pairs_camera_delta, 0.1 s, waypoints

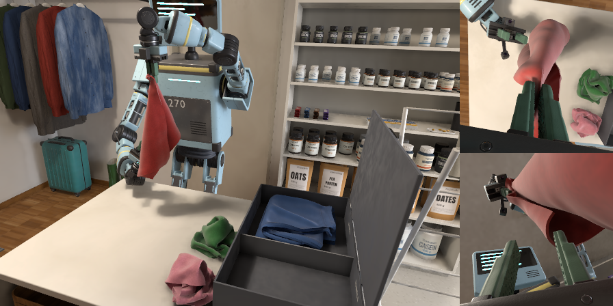R -334 -48 1245, 43 -77 -48, 81 56 -18, 39. L -282 -270 1106, -1 90 43, 92 18 -35, 6. Base. Camera 1467, 4 -94 -35

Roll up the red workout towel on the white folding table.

R: position x=+27 y=+3 z=-5 rotation rx=+0.1 ry=+0.0 rz=-0.3 | L: position x=+0 y=+0 z=-1 rotation rx=+0.0 ry=+0.4 rz=+0.1 grip=-2 | base forward=+0 left=+0 turn_left=+0.0
